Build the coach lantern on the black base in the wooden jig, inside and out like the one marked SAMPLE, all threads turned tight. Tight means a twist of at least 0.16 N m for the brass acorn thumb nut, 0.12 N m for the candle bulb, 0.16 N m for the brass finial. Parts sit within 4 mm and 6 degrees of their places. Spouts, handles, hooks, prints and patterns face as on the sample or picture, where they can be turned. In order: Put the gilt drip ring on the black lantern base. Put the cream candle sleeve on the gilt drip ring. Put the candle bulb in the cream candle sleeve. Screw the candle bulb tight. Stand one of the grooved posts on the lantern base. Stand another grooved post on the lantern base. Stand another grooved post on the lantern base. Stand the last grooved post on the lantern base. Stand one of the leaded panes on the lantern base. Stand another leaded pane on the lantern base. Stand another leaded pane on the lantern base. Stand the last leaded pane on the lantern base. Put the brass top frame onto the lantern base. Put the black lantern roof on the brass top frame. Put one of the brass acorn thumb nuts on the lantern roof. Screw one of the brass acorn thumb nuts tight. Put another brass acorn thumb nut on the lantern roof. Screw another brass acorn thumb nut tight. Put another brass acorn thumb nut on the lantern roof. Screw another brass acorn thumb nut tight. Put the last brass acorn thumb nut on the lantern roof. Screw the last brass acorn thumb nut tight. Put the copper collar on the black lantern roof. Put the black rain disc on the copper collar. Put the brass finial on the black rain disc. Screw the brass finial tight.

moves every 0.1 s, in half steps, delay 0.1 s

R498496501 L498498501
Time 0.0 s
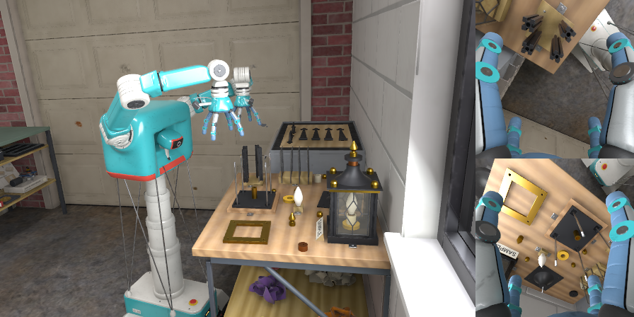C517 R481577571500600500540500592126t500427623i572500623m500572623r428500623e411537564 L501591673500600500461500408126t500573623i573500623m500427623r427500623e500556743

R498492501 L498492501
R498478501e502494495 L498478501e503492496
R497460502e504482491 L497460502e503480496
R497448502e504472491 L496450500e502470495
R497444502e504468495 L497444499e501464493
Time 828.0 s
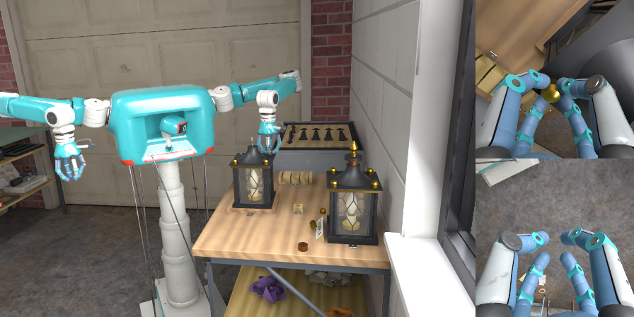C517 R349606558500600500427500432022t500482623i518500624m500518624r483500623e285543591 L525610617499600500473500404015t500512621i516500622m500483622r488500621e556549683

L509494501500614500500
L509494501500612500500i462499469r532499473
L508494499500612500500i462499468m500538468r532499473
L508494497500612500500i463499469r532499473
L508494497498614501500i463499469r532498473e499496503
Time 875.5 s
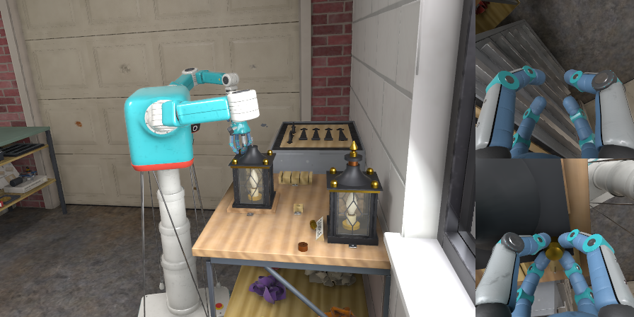C517 R497610624500600500464500593017t500484623i515500623m500515623r484500623e501551553 L487603753500600501400500507033t500523623i523500623m500477623r477500623e430547798

R499498498500482500500t500497500i503500500m500504500r496500500
R499496498500466500500t500494500i506500500m500507500r494500500
R499496498500434500500t500496500i507500500e499498496
R499498498500404500500t500497500i504500500
R499498498500390500500
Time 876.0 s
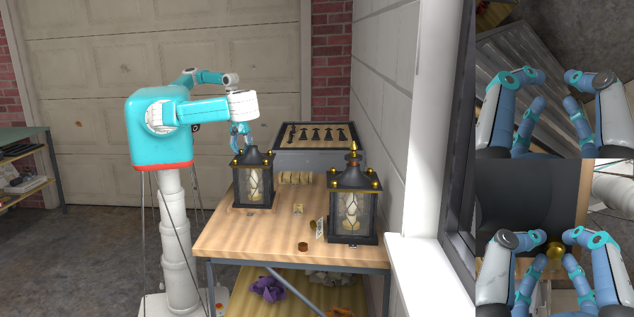C517 R497610624500600500439500579030t500478623i521500623m500521623r479500623e501551553 L487603753500600501400500507033t500523623i523500623m500477623r477500623e430547798

R497498500500386500500
R498498501500386500500
R498498501500388500500
R499496498500388500500e500504500
R499496498502386499500
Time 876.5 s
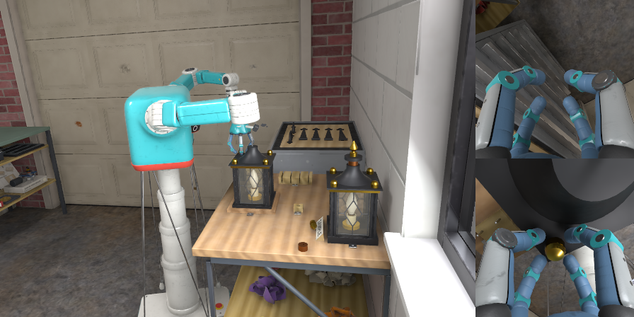C517 R497610624500600500401500489033t500477623i523500623m500523623r477500623e501554553 L487603753500600501400500507033t500523623i523500623m500477623r477500623e430547798

R499498498502386499500
R497498500500386500500
R498498501500388500500e500498500
R498498501500388500500
R499496498499388498500
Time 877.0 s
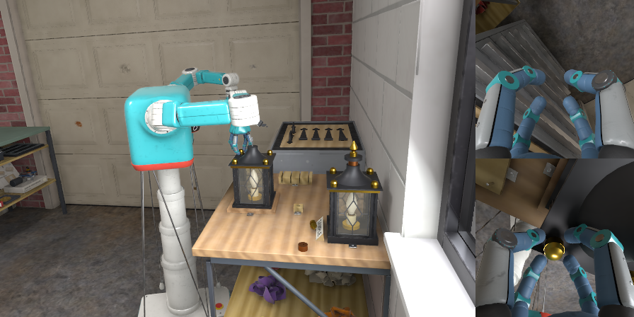C517 R497610624500600500460500408033t500477623i523500623m500523623r477500623e501555552 L487603753500600501400500507033t500523623i523500623m500477623r477500623e430547798

R499496498500386500500
R497498500500386500500
R498498501500386500500
R498498501500386500500
R499498498500388500500
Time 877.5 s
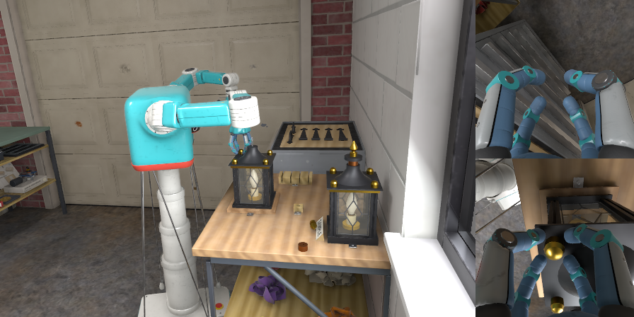C517 R497610624500600500559500419033t500477623i523500623m500523623r477500623e501557552 L487603753500600501400500507033t500523623i523500623m500477623r477500623e430548798

R499498498500388500500e500502500
R500498500500386500500
R498498501502386499500
R497498500502386499500
R499498498499388498500
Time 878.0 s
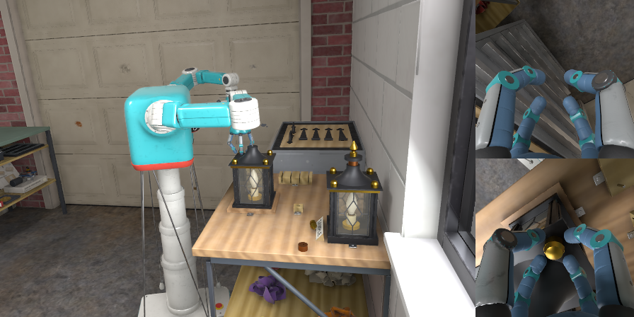C517 R497610624500600500599500511033t500477623i523500623m500523623r477500623e501558552 L487603753500600501400500507033t500523623i523500623m500477623r477500623e430547798

R500496500499388498500
R498496501500388500500e500502500
R497498500500388500500
R499498498500400500500
R499498498500418500500
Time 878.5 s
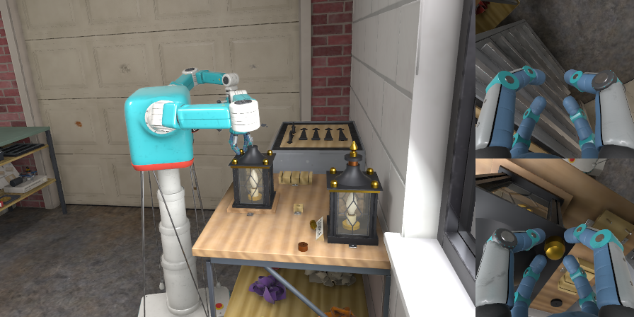C517 R497610624500600500542500591033t500477623i523500623m500523623r477500623e501559552 L487603753500600501400500507033t500523623i523500623m500477623r477500623e430547798

R498498501500452500500
R498498501499482498500
hold
R497498500500500500500
Rt500504500i496500500m500496500r503500500
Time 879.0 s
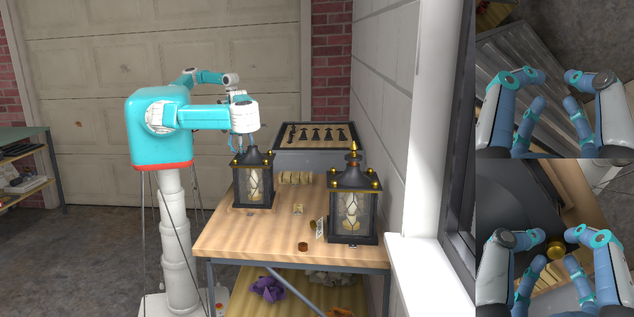C517 R497610624500600500504500600033t500477623i523500623m500523623r477500623e502560552 L487603753500600501400500507033t500523623i523500623m500477623r477500623e430547798

R499498498500502500500t500505500i495500500r504500500
R499496498500504500500t500505500i495500500m500495500
R497496500500504500500t500505500i495500500m500495500r504500500
R498498501500504500500t500505500i495500500m500495500r504500500
R498498501500504500500t500505500i495500500m500495500r504500500
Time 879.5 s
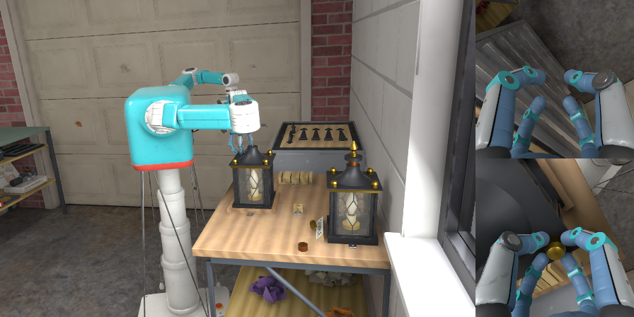C517 R497610624500600500506500600021t500483623i518500623m500518623r481500623e501560552 L487603753500600501400500507033t500523623i523500623m500477623r477500623e430547798

R500498500500504500500t500499500i499500500m500499500r504500501
R500498500500504500500t500502499i498500499m500498499r501500500
R500500500500512500500t500513493i482500490m500483491r515500492
R500500500500548500500t500523486i468500478m500469479r528500480
R498498501500588500500t500529479i460500466m500462468r536500469e500492500
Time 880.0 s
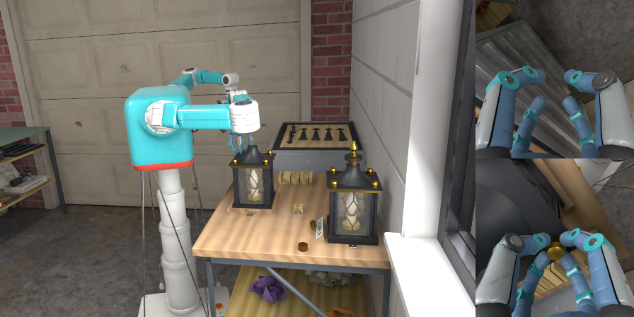C517 R497610624500600500516500599017t500485623i516500623m500516623r485500622e502560552 L487603753500600501400500507033t500523623i523500623m500477623r477500623e430547798

R498496501500608500500i462500468r534500471
R500496500500612500500m500464470
R500494500500614500500i463500469r534500472
R500494500500614500500t500527481
R500494500499614498500
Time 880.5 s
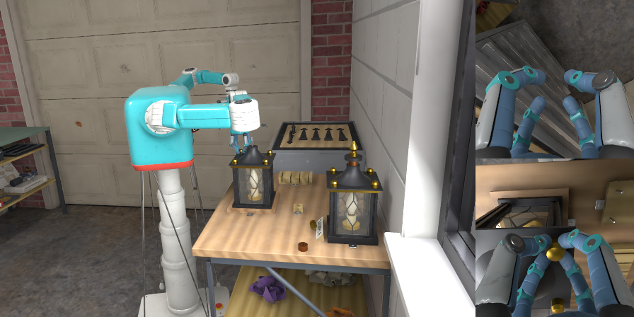C517 R497611624499600500591501541015t500486622i515500623m500515622r486500622e501559552 L487603753500600501400500507033t500523623i523500623m500477623r477500623e430547798

R500494500499614498500e500488500
R500494500502612499500
R500494500502612499500
R502494499500614500500
R502494499500614500500
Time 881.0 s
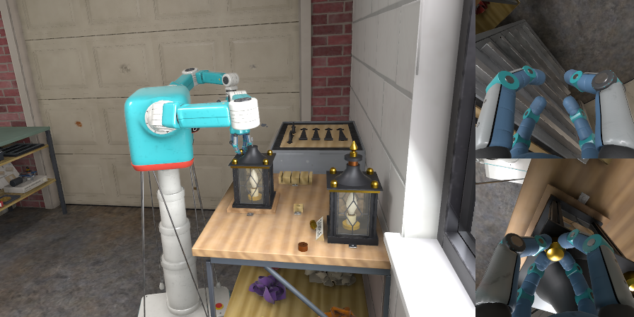C517 R497611624500600500581500442015t500486622i515500622m500515622r486500622e501557552 L487603753500600501400500507033t500523623i523500623m500477623r477500623e430548798

R502494499500614500500e498486501
R502494499500614500500
R502494499500614500500
R502494499500612500500
R500494497500614500500
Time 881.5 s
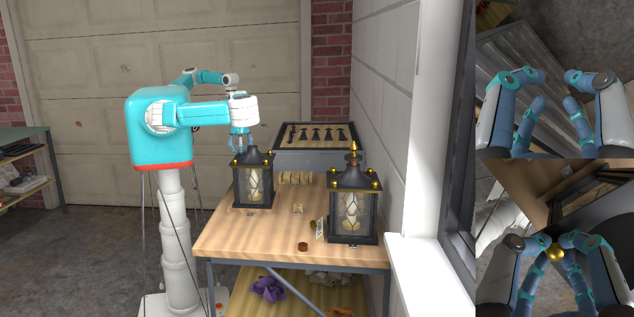C517 R497611624500600501491501400015t500486622i514500622m500515622r486500622e501556552 L487603753500600501400500507033t500523623i523500623m500477623r477500623e430547798

R500494497498614501500
R500494497498614501500
R499494498499612498500e500486503
R499494498499612498500
R499494498500614500500
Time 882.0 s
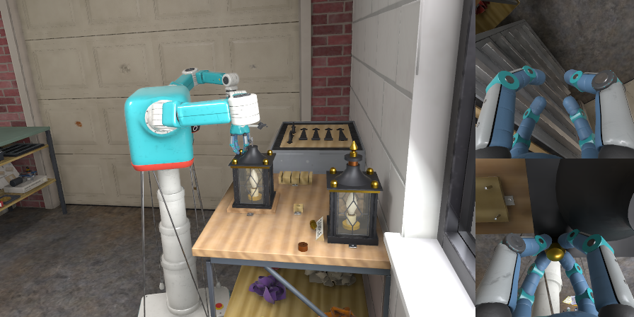C517 R497611624500600500409500458015t500486622i514500622m500515622r486500622e501554552 L487603753500600501400500507033t500523623i523500623m500477623r477500623e430547798

R499494498501614502500
R499494498500614500500t500523484i467500475m501468476r530500477
R499494498500614500500t500524483i466500473m501466474r532500475e498488501
R499494498500614500500t500526482i465500471m500465472r533500473
R499494498500612500500t500527481i463500469m500464470r534500472
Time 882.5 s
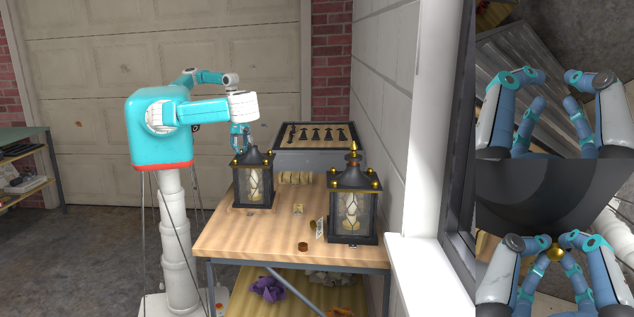C517 R497611624500600500418500557015t500486622i514500623m500515622r486500622e501552552 L487603753500600501400500507033t500523623i523500623m500477623r477500623e430547798

R499494498500604500500
R499494498500566500500
R499494498500526500500
hold
hold
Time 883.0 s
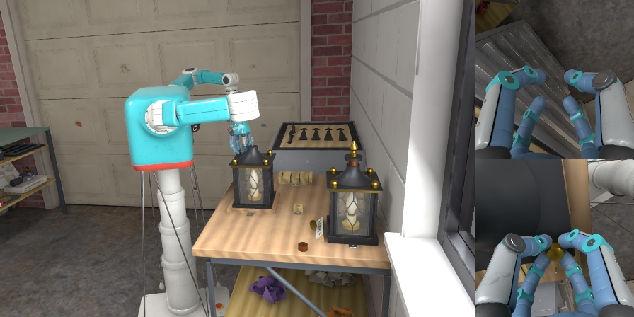C517 R497611624500600500466500594015t500487622i514500622m500515622r486500622e501551552 L487603753500600501400500507033t500523623i523500623m500477623r477500623e430547798

R498494501502498499500t500521487i470500479m501470480r528500481
R498494501502496499500t500508497i488500495m500489495r511500495
R499494498500496500500t500499500i501500500m500501500r499500500
R499494498500494500500t500498500i502500500m500502500r498500500
R498496501500482500500t500497499i502500499m500502499r497500499
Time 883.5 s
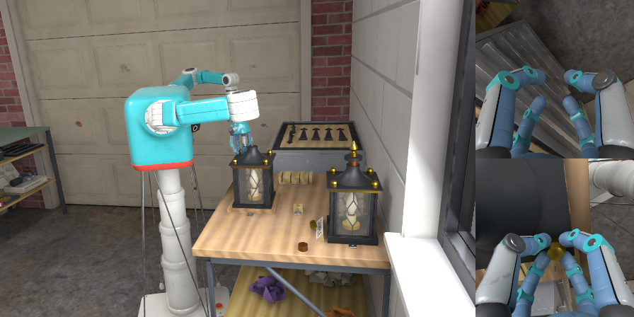C517 R497610624500600500464500593019t500485623i516500624m500517623r484500623e501551552 L487603753500600501400500507033t500523623i523500623m500477623r477500623e430547798

R497498500500466500500t500497499i503500499m500503499r497500499
R497500500500434500500t500494500i506500500m500505500r494500501e500498500
R499498498500404500500r495500501
R500498500499390498500i504500500r496500501
R497498500499388498500t500498500
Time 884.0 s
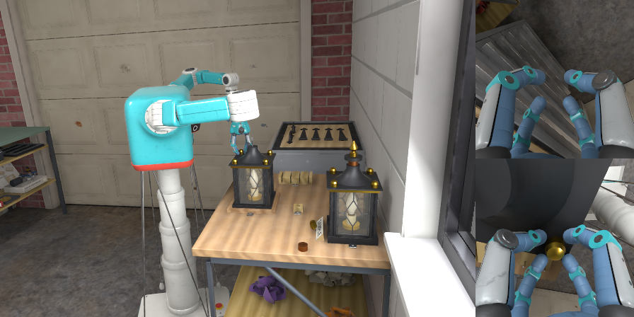C517 R497610624500600500419500559030t500478623i522500623m500522623r479500623e501551552 L487603753500600501400500507033t500523623i523500623m500477623r477500623e430547798

R497498500500386500500
R497498500500386500500
R498498501500386500500
R498498501500386500500
R500496500500388500500e500502500
